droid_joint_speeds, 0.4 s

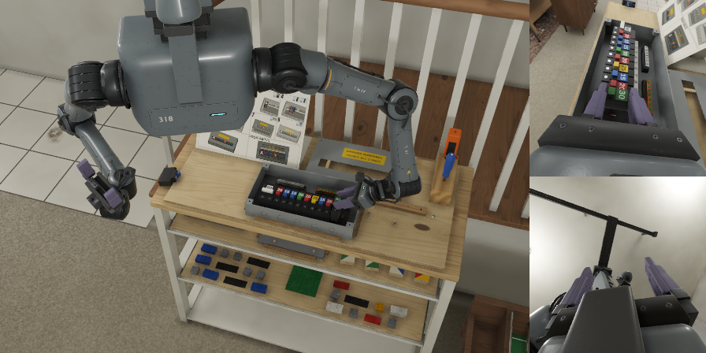R joints -43 23 -21 131 44 72 143, 240 -246 582, 38 0 92, 73 61 -30, 94. L joints -12 69 -59 69 -57 42 129, -19 432 116, -34 -75 -57, -91 42 0, 39. Torso joints 716. Base. Camera 1285 81 1625, -69 5 -72, 11 99 -3

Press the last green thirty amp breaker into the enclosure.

[0.00, 0.00, 0.00, 0.00, 0.00, 0.00, 0.00, 0.00, 0.01, -0.01, -0.01, -0.01, -0.01, 0.00, 0.00, 0.68, -0.001, 0.000, 0.000, 0.000]
